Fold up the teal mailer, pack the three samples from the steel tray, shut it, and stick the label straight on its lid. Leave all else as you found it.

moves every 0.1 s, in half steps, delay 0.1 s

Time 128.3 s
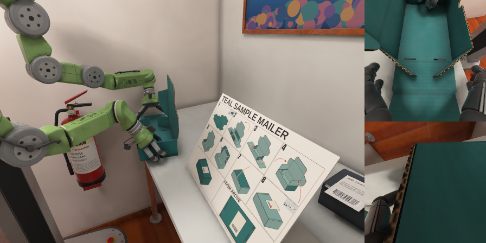C525 R473616429556582510482500598005t518486629i518507626m482506628r482485628e399556357 L456610493511581442402501482126t518594633i518406634m482406634r482595634e397542476

hold
hold
Lt500493505i500506504m500506504r500495503
Lt500487509i500512508m500512508r500489507
Lt500487509i500512508m500512508r500489507
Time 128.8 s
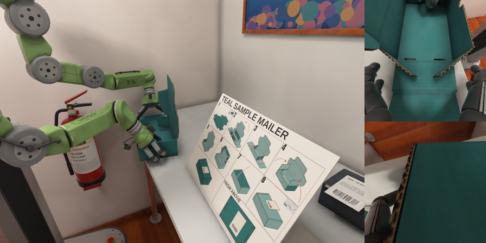C525 R473616429556582510482500598005t518486629i518507626m482506628r482485628e399556357 L456610493511581442402501482126t518591635i518408635m482408635r482593635e397542476

Lt500489507i500512508m500512508r500489507
Lt500490506i500511507m500511507r500488508
Lt500492504i500511505m500511505r500489506
Lt500493502i500512503m500512503r500488504
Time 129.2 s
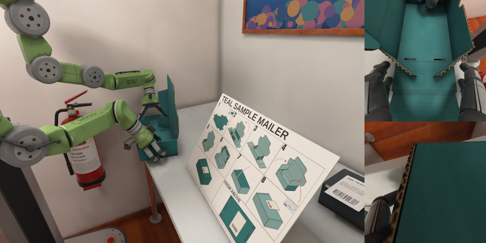C525 R473616429556582510482500598005t518486629i518507626m482506628r482485628e399556357 L456610493511581442402501482126t518576645i518423645m482422645r482579644e397542476

Lt500494501i500511501m500511501r500487502
Lt500495500i500512500m500512500r500489500
Lt500496500i500511500m500512500r500488500
Lt500495500i500499500m500512500r500489500
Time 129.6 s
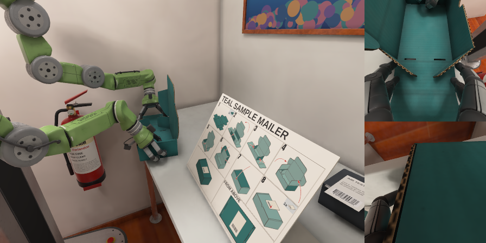C525 R473616429556582510482500598005t518486629i518507626m482506628r482485628e399556357 L456610493511581442402501482116t518568647i518437647m482438647r482564647e397542476

Lt500490500i500496500m500512500r500488500
Lt500490500m500505500r500489500
Lt500490500m500505500r500495500
Lt500503500i500501500m500501500r500499500
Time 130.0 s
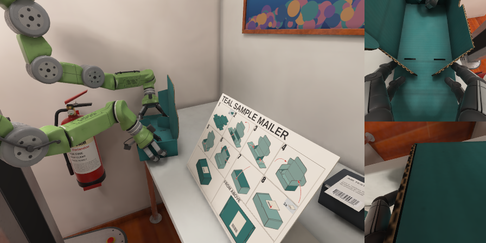C525 R473616429556582510482500598005t518486629i518507626m482506628r482485628e399556357 L456610493511581442402501482107t518558647i518435647m482449647r482550647e397542476

Lt500499501i500511502m500510500r500492500
Lt500497501i500514502m500512500r500489500
Lt500493500
Lt500492500i500510500m500508500r500492500
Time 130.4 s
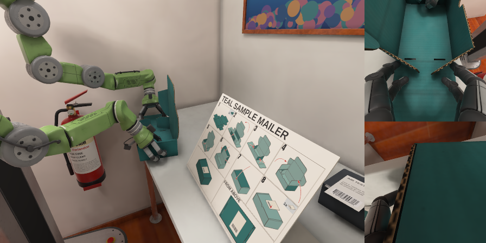C525 R473616429556582510482500598005t518486629i518507626m482506628r482485628e399556357 L456610493511581442402501482097t518556648i518444648m482458647r482542647e397542476

Lt500492500i500509500m500503500r500497500
Lt500492500i500510499m500503500r500497500
Lt500490499i500511499m500503499r500497499
Lt500490499i500512498m500504499r500495499
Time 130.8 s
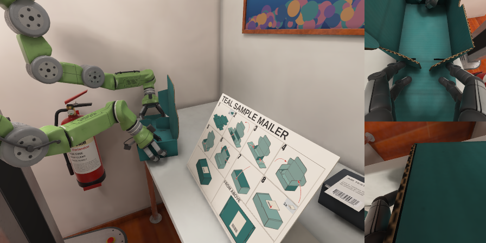C525 R473616429556582510482500598005t518486629i518507626m482506628r482485628e399556357 L456610493511581442402501482078t518547647i518454648m482463647r482538647e397542476

Lt500490499i500513498m500505499r500495499
L501498496498500499500t500494500m500503500
L503498492496500499500t501500500i500502500m500497501r500502501
L503500491494500500500t500504500i500495501m500493501r500506501
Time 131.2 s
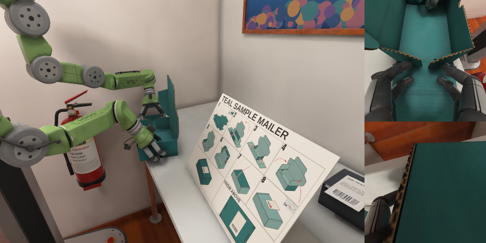C525 R473616429556582510482500598005t518486629i518507626m482506628r482485628e399556357 L456610493511580442402501482055t518538646i518466646m482468646r482533646e397542476

L502500488494500500500t500506500i500492501m500492501r500508501
L503498486492498499500t500505500i500492500m500493500r500508500
L503498484492498497500t500504500i500494500m500494500r500506500
L505500485494500498500t500503500i500495500m500495500r500505500
